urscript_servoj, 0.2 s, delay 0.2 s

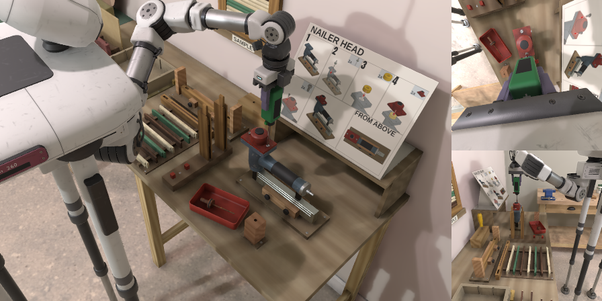R joints -42 115 72 107 61 98 15, 648 -131 364, 1 0 -100, 100 8 1, 42. Torso joints 674. Base. Camera -39 -789 1110, 44 55 -70, 78 -62 0
servoj([-0.7411, 2.0108, 1.2596, 1.8610, 1.0623, 1.7107, 0.2615])
rq_move(158)
set_torso([0.674])
set_base([0.000, 0.000, 0.0000])

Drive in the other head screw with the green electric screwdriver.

servoj([-0.7400, 2.0021, 1.2696, 1.8657, 1.0650, 1.7048, 0.2628])
rq_move(181)
